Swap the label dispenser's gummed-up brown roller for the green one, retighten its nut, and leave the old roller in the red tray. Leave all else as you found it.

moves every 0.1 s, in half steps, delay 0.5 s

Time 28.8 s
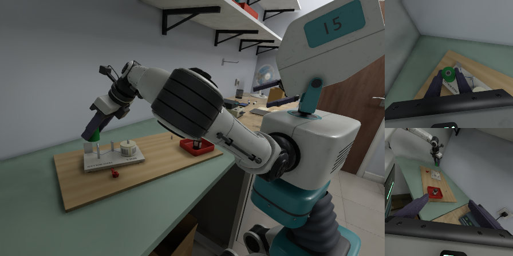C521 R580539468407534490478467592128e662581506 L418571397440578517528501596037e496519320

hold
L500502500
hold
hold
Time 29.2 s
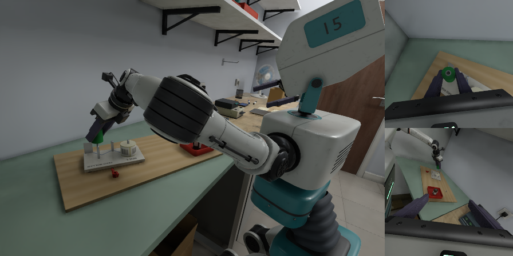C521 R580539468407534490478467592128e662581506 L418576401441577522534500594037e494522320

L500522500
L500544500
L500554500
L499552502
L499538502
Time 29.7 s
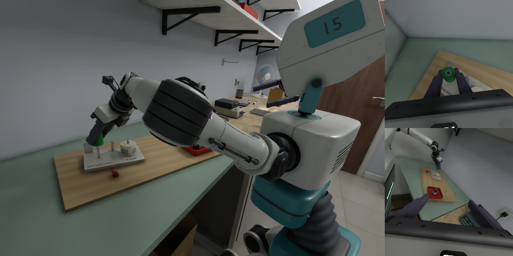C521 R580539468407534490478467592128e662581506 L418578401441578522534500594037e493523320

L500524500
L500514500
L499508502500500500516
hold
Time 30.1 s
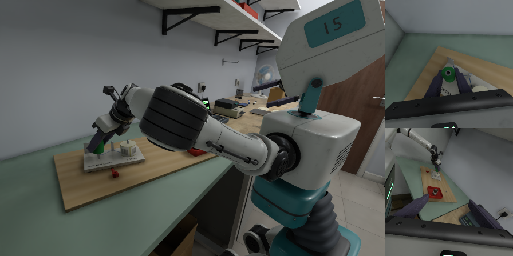C521 R580539468407534490478467592128e662581506 L418588401441578522534500594037e492526320

hold
L500500500
hold
hold
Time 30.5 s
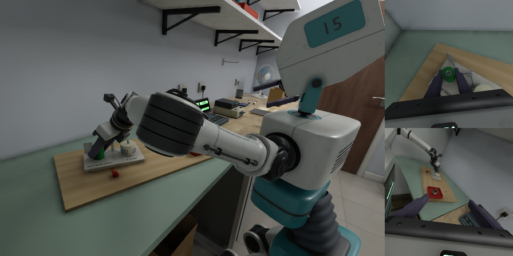C521 R580539468407534490478467592128e662581506 L418591401441578522534500594037e491527320

hold
L509474496
L520444493e522476490
L529424487498502496500
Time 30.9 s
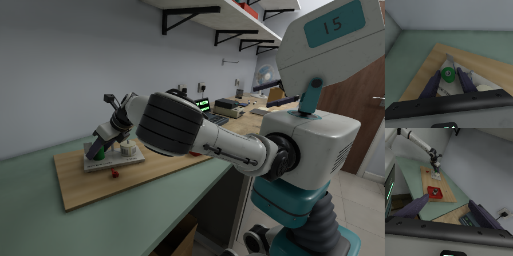C521 R580539468407534490478467592128e662581506 L417592401441577522534500594053e491527320

L535424481494504490495
L546440465487512474500
L558464449478520455490
L561486443471526443500
L560508442467528441497
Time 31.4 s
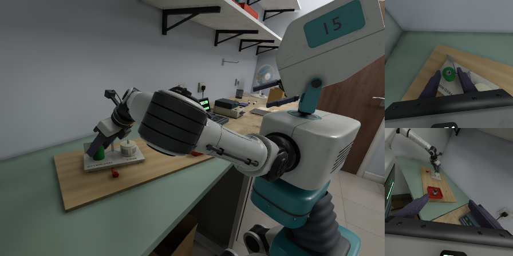C521 R580539468407534490478467592128e662581506 L420584400441578522534500594053e495523318

L551536449470526449500
L540558456475522460500
L522566474484512476500
L508560491
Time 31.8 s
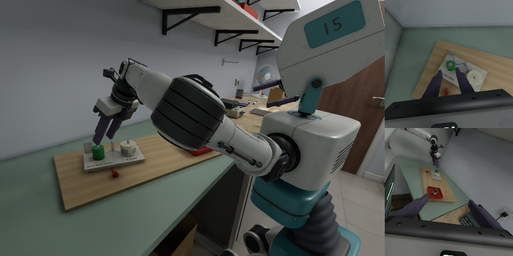C521 R580539468407534490478467592128e662581506 L431572391464591517544501590043e497520319

L501536498
L500512500
hold
hold
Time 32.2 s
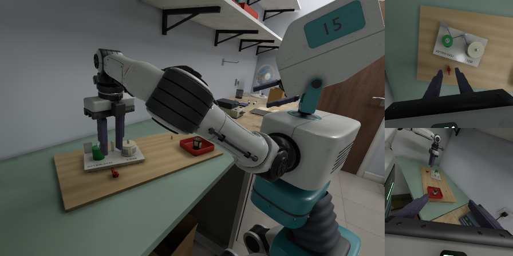C521 R580539468407534490478467592128e662581506 L441579382497600503559500581040e493519324

L500522500500502500497
L500544500500504500494
L499552502500504500500
L501544503500504500500
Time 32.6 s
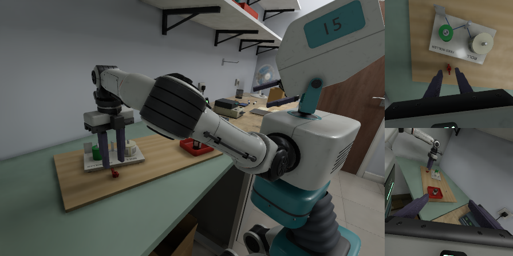C521 R580539468407534490478467592128e662581506 L442588381500600500560500580040e491522324

L502528501
L502512501
hold
L500500500
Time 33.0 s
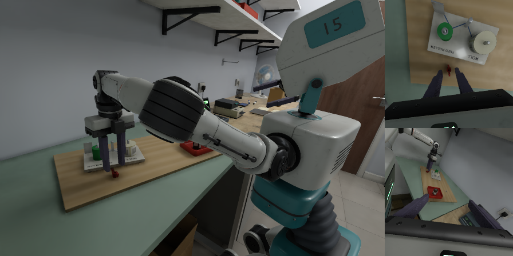C521 R580539468407534490478467592128e662581506 L442594381500600500562500579040e490525324

L500500500500500500466
hold
hold
hold
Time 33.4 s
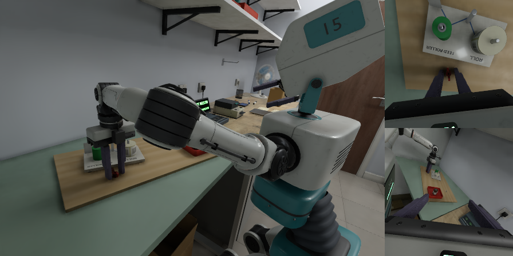C521 R580539468407534490478467592128e662581506 L442599381500600500563500578034e490526323

hold
hold
L500470500
L500438500
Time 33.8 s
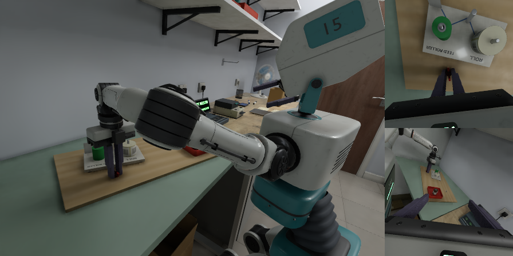C521 R580539468407534490478467592128e662581506 L442599381500600500563500578016e490526323

L500414500
L496408502
L479416516
L461436535
L442466551
L430492563
